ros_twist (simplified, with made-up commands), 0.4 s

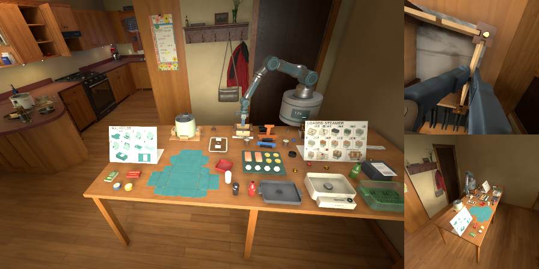R 333 -497 839, -1 -1 -100, -98 -19 1, 5. Base. Camera 1851 -239 1730, -76 -36 -55, -38 92 -7

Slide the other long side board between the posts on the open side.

twist: {linear: {x: -0.001, y: -0.001, z: 0.003}, angular: {x: 0.00, y: 0.01, z: 0.00}}
gripper: {position: 0.015}
cmd_vel: {linear: {x: 0.000, y: 0.000}, angular: {z: 0.000}}
